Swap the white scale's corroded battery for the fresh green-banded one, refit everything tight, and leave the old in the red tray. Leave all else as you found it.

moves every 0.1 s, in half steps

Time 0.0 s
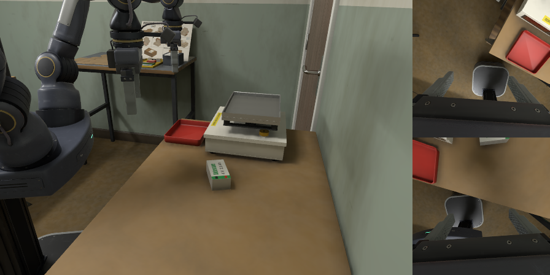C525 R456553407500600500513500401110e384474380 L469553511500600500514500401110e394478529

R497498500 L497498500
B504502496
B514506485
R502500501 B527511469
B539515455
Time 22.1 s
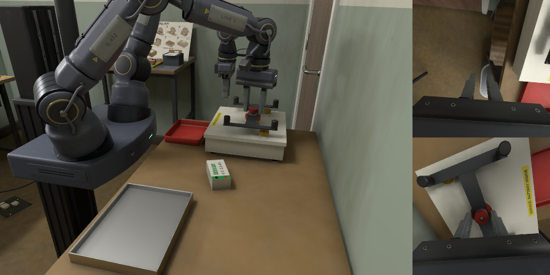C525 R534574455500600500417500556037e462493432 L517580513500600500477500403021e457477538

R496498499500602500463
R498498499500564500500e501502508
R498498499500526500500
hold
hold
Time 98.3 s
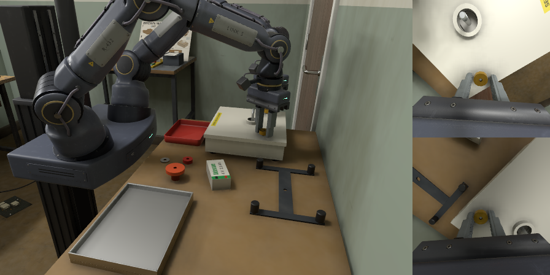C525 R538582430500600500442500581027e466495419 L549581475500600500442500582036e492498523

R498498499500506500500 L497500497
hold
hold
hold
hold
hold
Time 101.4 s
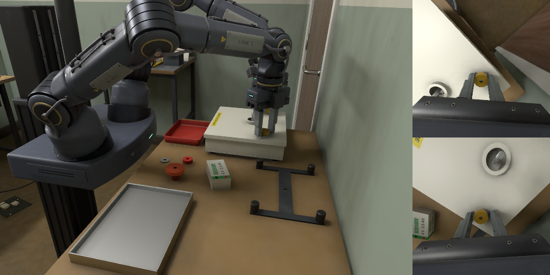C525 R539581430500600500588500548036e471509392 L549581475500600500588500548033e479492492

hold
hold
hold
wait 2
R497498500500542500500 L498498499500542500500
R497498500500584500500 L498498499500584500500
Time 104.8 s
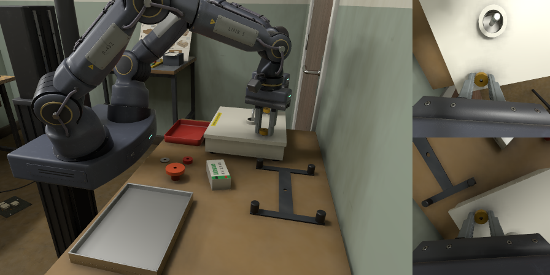C525 R538581430500600500415500553027e466496415 L549581475500600500415500553026e491497521

hold
R497500500500458500500 L498498499500458500500
R497498500500414500500 L498498499500414500500
R497498500500400500500 L498498499500400500500
R497498500500400500500 L498498499500398500500
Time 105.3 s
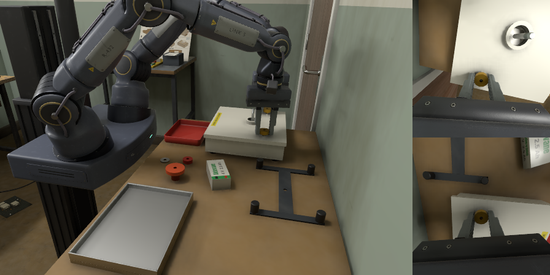C525 R538581430500600499400500496027e466496412 L549581475500600500400500496026e489496518

R498498499500398500500 L498498499500396500500
R500498500500400500500 L498498499500398500500
R500498500502398501500 L498496499500398500500
R500496500502398501500 L498496499500400500500
R500496500500398500500e507514472 L498496499500398500500
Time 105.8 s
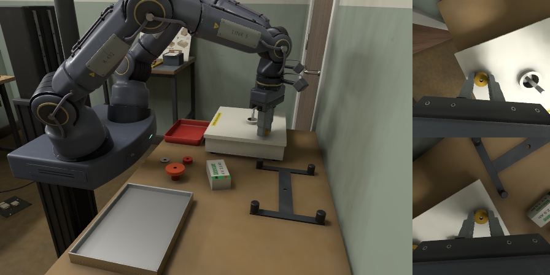C525 R538581430499600500446499416027e467499406 L549581475500600500446500416026e486493512

R500496500501400498500 L500496500500398500500
R500496500501400498500 L500496500500400500500
R500496500500400500500 L500496500500400500500
R500496500501398498500 L500494500501398498500
R499496502501398498500 L499496502501398498500
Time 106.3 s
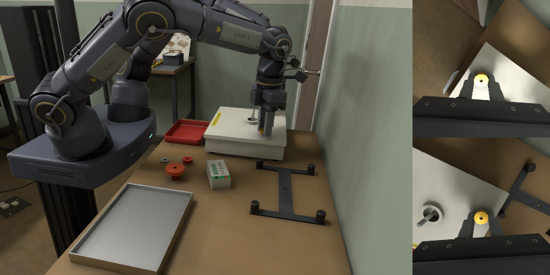C525 R538581430500600500537500407027e469502400 L549580475500600500537500407026e484491506

R499498502500398500500 L498498499501398498500
R499498502500400500500 L497498500500400500500
R499498502501396498500 L497498500498398499500
R497498500501398498500e506520479 L497498500498398499500
R497498500498400499500 L497498500500398500500
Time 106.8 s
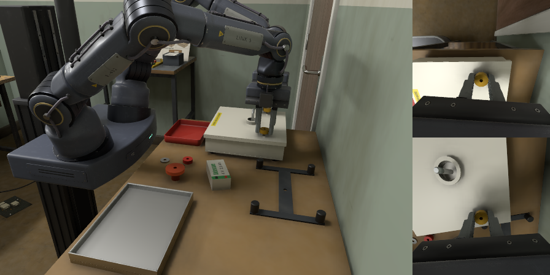C525 R538580430500600500597500477025e470505395 L549580475500600500597500477026e481491499

R498498499498398499500 L497496500500398500500
R497498500500400500500 L499496502500400500500
R497498500500408500500 L499498502500408500500
R498498499500442500500 L498498499500442500500
L497498500
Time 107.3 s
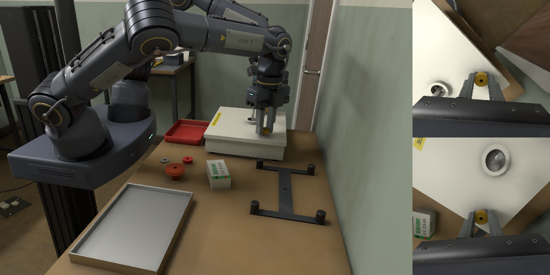C525 R538580430500600500588500548025e471509392 L549580474500600500588500548026e478491492

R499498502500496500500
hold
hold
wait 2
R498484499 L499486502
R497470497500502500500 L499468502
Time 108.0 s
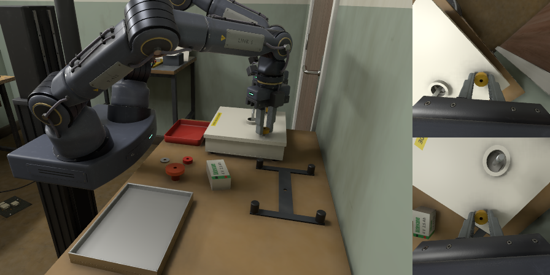C525 R538579430499600500587500549025e471509392 L549579475500600500588500548026e478491492

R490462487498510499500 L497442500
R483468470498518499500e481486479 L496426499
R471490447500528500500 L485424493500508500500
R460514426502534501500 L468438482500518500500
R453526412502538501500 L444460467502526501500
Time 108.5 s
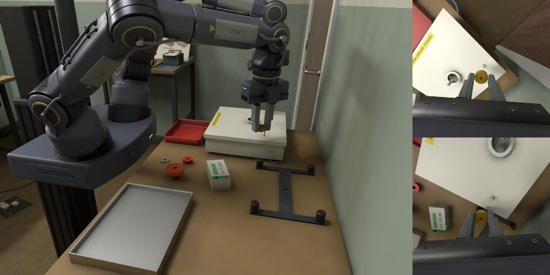C525 R534575421500600500594500533025e463504385 L547564474500600500590500544028e472486495

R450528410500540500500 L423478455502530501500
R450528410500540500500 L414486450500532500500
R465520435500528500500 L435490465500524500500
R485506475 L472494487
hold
